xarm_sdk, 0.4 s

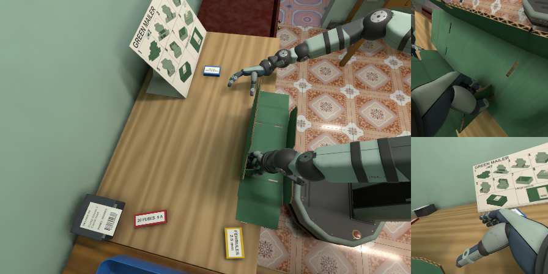R 690 -213 857, 27 87 -41, 96 -24 12, 81, tips 13 -11 103, 18 89 104, 3 90 105, -10 90 102. L 592 108 820, 35 45 -82, -13 89 44, 13, tips 14 -29 102, 17 -42 100, 2 -67 103, -10 -76 102. Base. Camera 671 290 1510, 16 -37 -92, -97 -23 -7
right.set_servo_cartesian([689.7, -212.6, 856.7, 164.0, -64.7, 90.5])
right.set_gripper_position(850)
right.move_thumb(12.6, -10.6, 103.2)
right.move_index(17.6, 89.3, 104.2)
right.move_middle(3.4, 90.0, 105.4)
right.move_ring(-10.4, 90.0, 101.9)
left.set_servo_cartesian([592.4, 107.7, 820.0, 151.9, 21.4, 177.0])
left.set_gripper_position(135)
left.move_thumb(14.1, -29.2, 102.2)
left.move_index(16.9, -42.0, 99.9)
left.move_middle(1.8, -67.3, 102.8)
left.move_ring(-10.4, -76.3, 102.5)
base.move(0.0, 0.0, 0.0)

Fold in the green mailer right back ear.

right.set_servo_cartesian([703.8, -170.6, 852.4, 163.4, -65.7, 90.4])
right.set_gripper_position(844)
right.move_thumb(13.3, -10.5, 103.8)
right.move_index(17.8, 89.0, 104.3)
right.move_middle(2.7, 90.7, 105.4)
left.set_servo_cartesian([590.7, 110.3, 808.1, 149.5, 19.9, 176.6])
left.set_gripper_position(6)
left.move_thumb(12.6, -44.3, 96.3)
left.move_index(16.7, -26.3, 90.5)
left.move_middle(0.4, -85.9, 104.2)
left.move_ring(-10.4, -76.4, 102.5)
base.move(0.0, 0.1, 0.0)
